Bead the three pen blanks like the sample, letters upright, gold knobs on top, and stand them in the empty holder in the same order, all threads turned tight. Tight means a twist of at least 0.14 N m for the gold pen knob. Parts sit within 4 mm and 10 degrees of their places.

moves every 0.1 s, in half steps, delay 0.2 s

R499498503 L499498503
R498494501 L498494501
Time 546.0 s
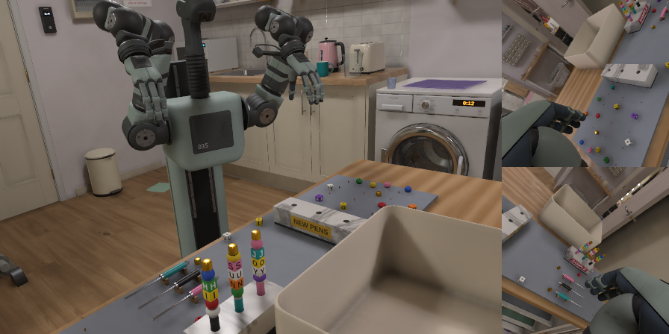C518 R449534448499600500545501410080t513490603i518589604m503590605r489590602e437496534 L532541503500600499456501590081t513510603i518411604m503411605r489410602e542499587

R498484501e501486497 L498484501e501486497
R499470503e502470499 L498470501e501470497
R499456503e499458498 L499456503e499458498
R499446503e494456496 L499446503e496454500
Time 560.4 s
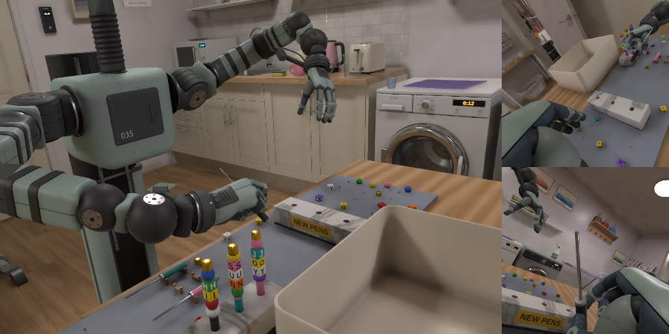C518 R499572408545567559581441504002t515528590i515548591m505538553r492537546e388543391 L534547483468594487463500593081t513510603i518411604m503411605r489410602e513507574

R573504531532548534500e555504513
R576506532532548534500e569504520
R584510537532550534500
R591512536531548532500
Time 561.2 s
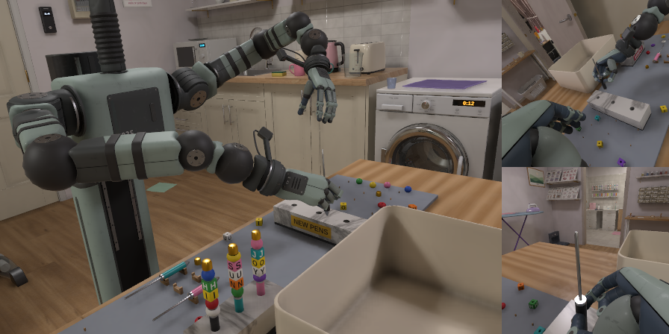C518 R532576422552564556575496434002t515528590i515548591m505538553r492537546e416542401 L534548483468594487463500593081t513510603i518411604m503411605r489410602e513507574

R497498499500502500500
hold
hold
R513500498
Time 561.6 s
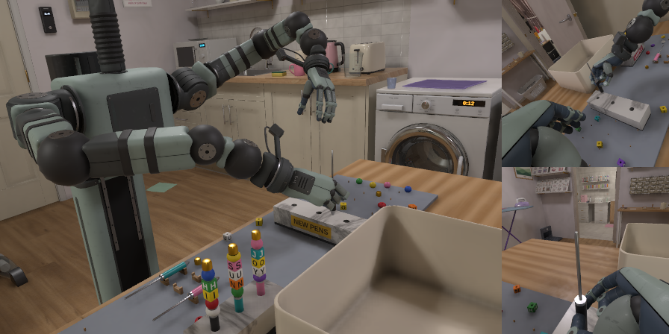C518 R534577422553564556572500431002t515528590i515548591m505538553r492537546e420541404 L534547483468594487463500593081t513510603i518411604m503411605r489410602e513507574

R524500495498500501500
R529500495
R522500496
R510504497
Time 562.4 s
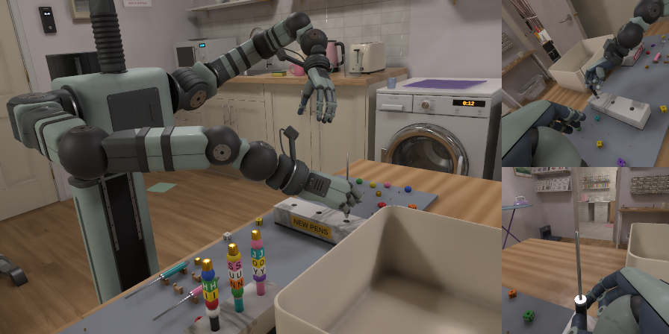C518 R541579421553565555572500431002t515528590i515548591m505538553r492537546e427541408 L534547483468594487463500593081t513510603i518411604m503411605r489410602e513507574

R497522499
R497524499
R496524502
R496514502
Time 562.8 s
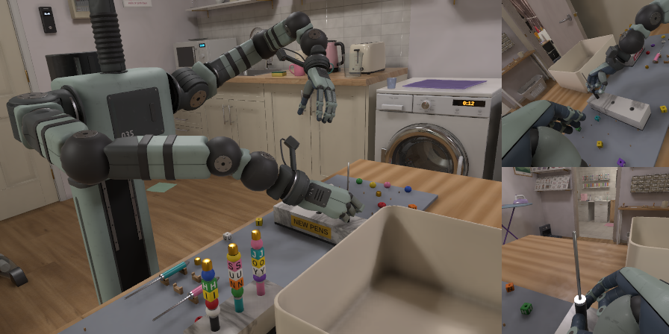C518 R541584421552565555572500431002t515528590i515548591m505538553r492537546e427543409 L534547483468594487463500593081t513510603i518411604m503411605r489410602e513507574

hold
hold
hold
hold
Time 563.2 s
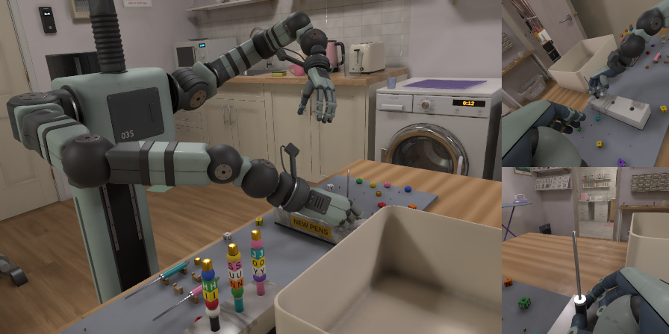C518 R541587421552565555572500431002t515528590i515548591m505538553r492537546e427545409 L534547483468594487463500593081t513510603i518411604m503411605r489410602e513507574

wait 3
Rt500503499i500497499
Rt501500500i500499500
Rt500499500i500501500
hold
Rt500499500i500502500
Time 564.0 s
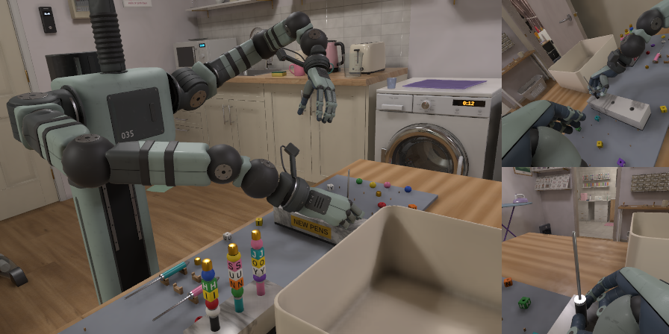C518 R541587421552565555572500431003t515527590i515548592m505538553r492537546e427545409 L534547483468594487463500593081t513510603i518411604m503411605r489410602e513507574

Rt500498500
Rt499494500i499505499
Rt499494500i499507500m500499504r500499504
Rt499496500m500498506r500497505
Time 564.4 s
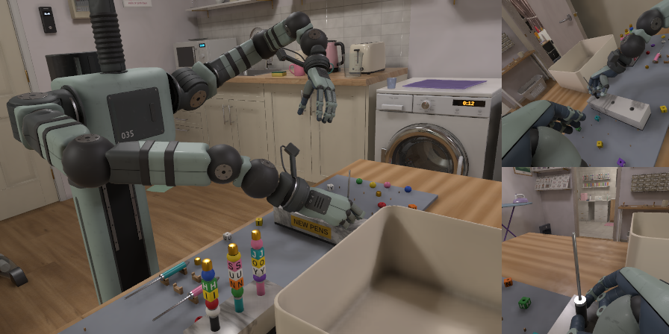C518 R541587421552565555572500431006t515526590i515550592m505538553r492537546e427545409 L534547483468594487463500593081t513510603i518411604m503411605r489410602e513507574

Rt500499500m500499507r500499505
Ri500502500m500500505r500499505
Rm500501504r500499504
Rr500499503
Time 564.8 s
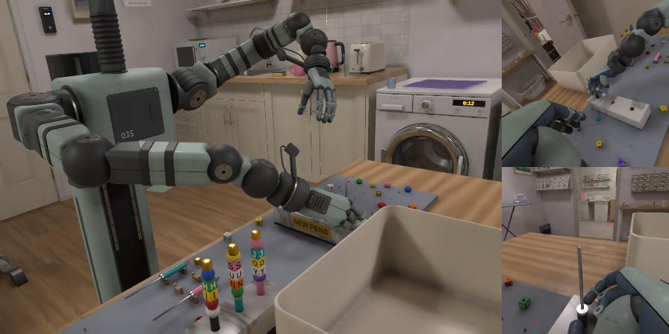C518 R541587421552565555572500431013t514521590i514557592m505536559r492535551e427545409 L534547483468594487463500593081t513510603i518411604m503411605r489410602e513507574

hold
Rm500500501r500500501
R489488492e494504496
R476472478
R458458464t500497500i500502500
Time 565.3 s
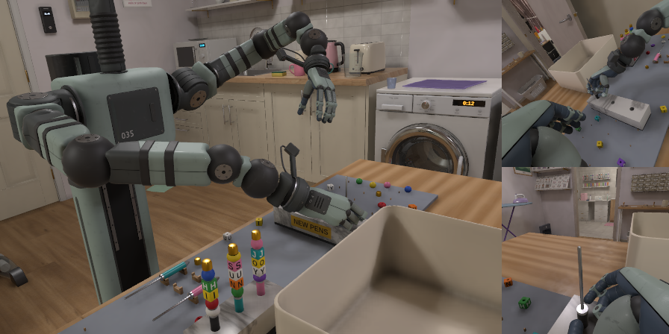C518 R541587421552565555572500431013t514521590i514558592m505537562r492534555e427545409 L534547483468594487463500593081t513510603i518411604m503411605r489410602e513507574

R448448456498500501500
R435444452495500504500t500498500
R419440446495498507500
R404442440493498508500
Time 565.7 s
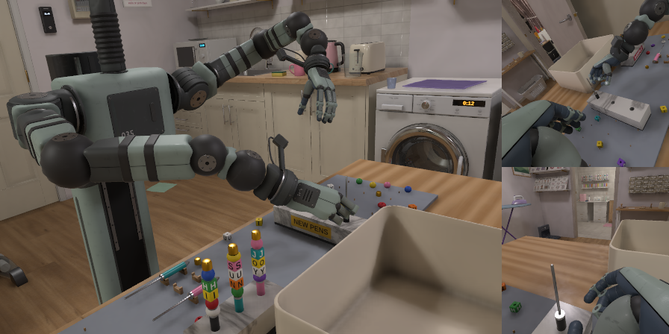C518 R534579414552565555572500431016t514519590i514559592m505537562r492534555e419542403 L534547483468594487463500593081t513510603i518411604m503411605r489410602e513507574

R399452438491500509500e419468466
R395464435489500510500e418474473
R393476434490498511500e419478479
R392484432490498511500e417482484
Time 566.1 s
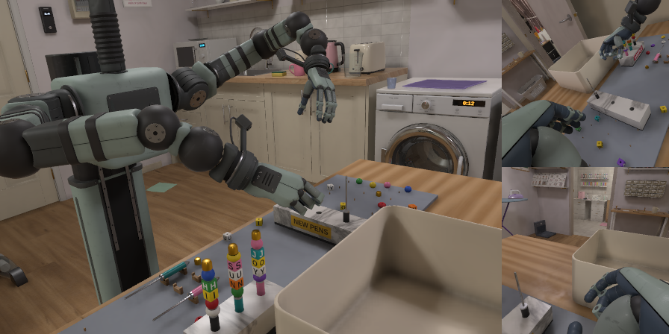C518 R515568402549571551572500431017t514519590i514560592m505537562r492534555e403533394 L534547483468594487463500593081t513510603i518411604m503411605r489410602e513507574

R392492432490500511500e420486490
R392498432490500511500e420490494
R392506432488500512500e424494499
R395518433487500511500
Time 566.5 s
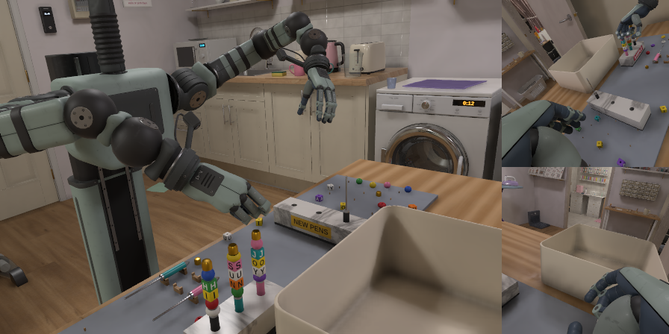C518 R492564387543579545572500431017t514519590i514560592m505537562r492534555e385529391 L534547483468594487463500593081t513510603i518411604m503411605r489410602e513507574

R401534437489500510500
R407556440492500511500
R415574448491498509500 L498498501
R424584452493498508500
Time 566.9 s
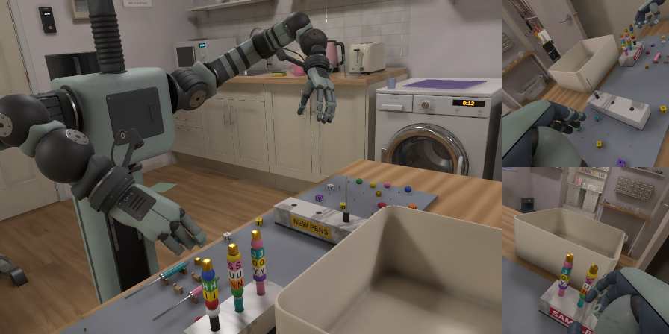C518 R470569372537585538572499431017t514519590i514560592m505537562r492534555e368529391 L534547483468594487463500593081t513510603i518411604m503411605r489410602e513507574

R430588456493500508500
R441578464494502505500
R457554476495500504500
R476532487497500504500
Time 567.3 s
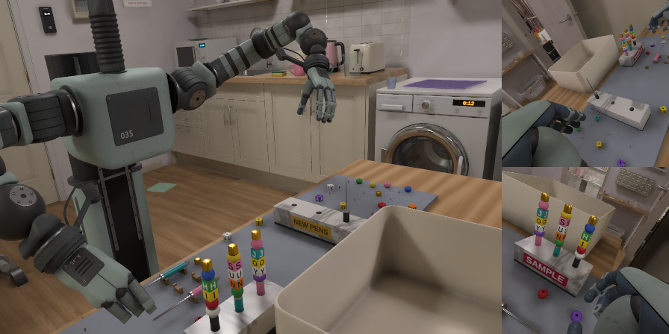C518 R453586361531589533573500431017t514519590i514560592m505537562r492534555e359533393 L534547483468594487463500593081t513510603i518411604m503411605r489410602e513507574

R491512495
hold
R498498501
hold
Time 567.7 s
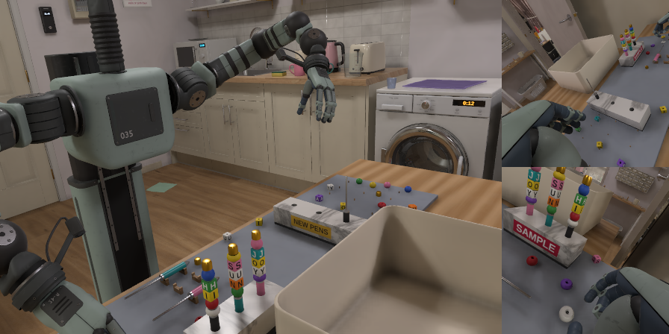C518 R448594357529591531573500431017t514519590i514560592m505537562r492534555e357535394 L534547483468594487463500593081t513510603i518411604m503411605r489410602e513507574

R504504505
R517518512e514516498
R519528513
R513528509
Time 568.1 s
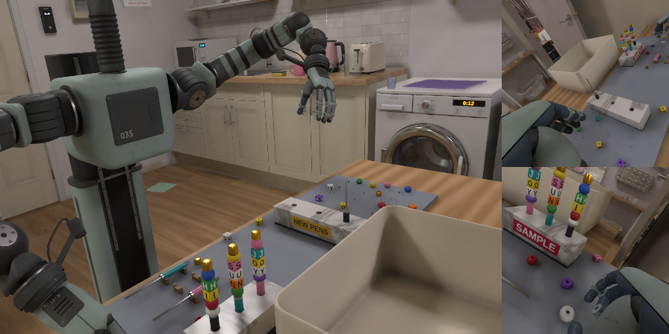C518 R448595357529591531573500431017t514519590i514560592m505537562r492534555e357535393 L534547483468594487463500593081t513510603i518411604m503411605r489410602e513507574

R504520505497500499500
hold
hold
hold
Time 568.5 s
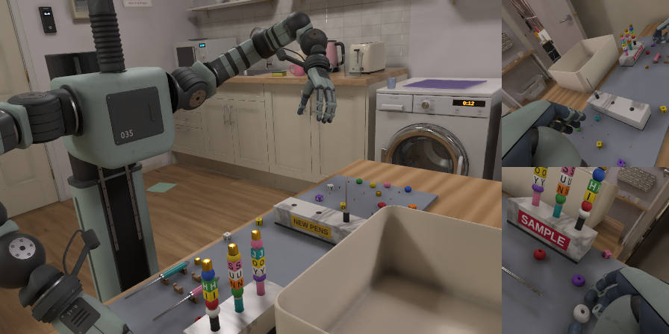C518 R451601359529591530573500431017t514519590i514560592m505537562r492534555e359538393 L534547483468594487463500593081t513510603i518411604m503411605r489410602e513507574

Rt500503500i500496500
Rt500505500i500495500
Ri500495500
Ri500495500
Ri501495500
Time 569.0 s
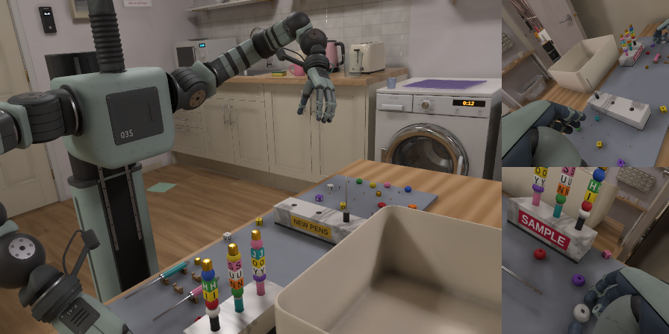C518 R451601359529591530573500431014t514520590i514557592m505537562r492534555e359538393 L534547483468594487463500593081t513510603i518411604m503411605r489410602e513507574

Rt500502500i501495500
Rt500503500i501495500
Rt500502500i500497500
Rt500501499i500498498
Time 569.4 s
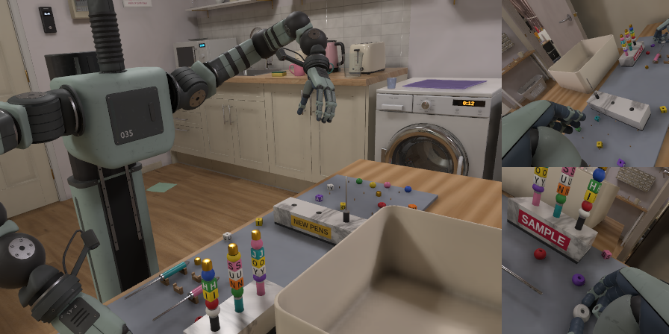C518 R451601359529591530573500431008t514523590i515552592m505537562r492534555e359538393 L534547483468594487463500593081t513510603i518411604m503411605r489410602e513507574

Rt500503498i500496497m500500498r500500498
Rt500505498i501495497m500500497
Rt500502499i500498499r500500497
Rm500500497
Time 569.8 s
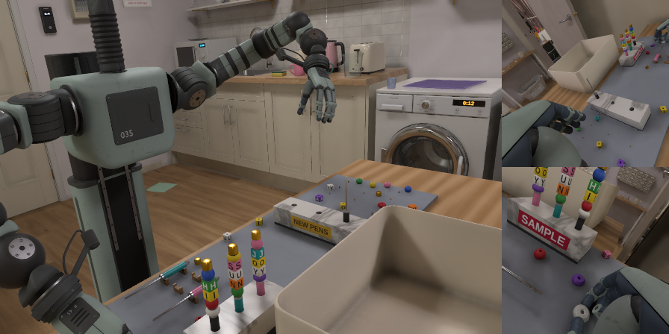C518 R451601359529591530573500431006t514524590i515550591m505537562r492534555e359538393 L534547483468594487463500593081t513510603i518411604m503411605r489410602e513507574

Rt500500499m500500497r500500498
Rr500500498
Rm500500498r500501498
Rt500502500i500497499
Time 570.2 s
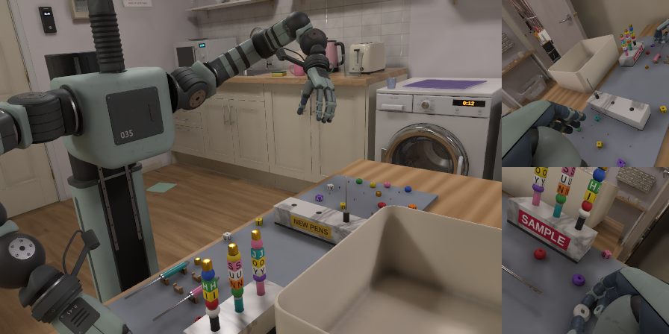C518 R451601359529591530573500431006t514525590i515551591m505537558r492534552e359538393 L534547483468594487463500593081t513510603i518411604m503411605r489410602e513507574

hold
hold
R501498502
hold
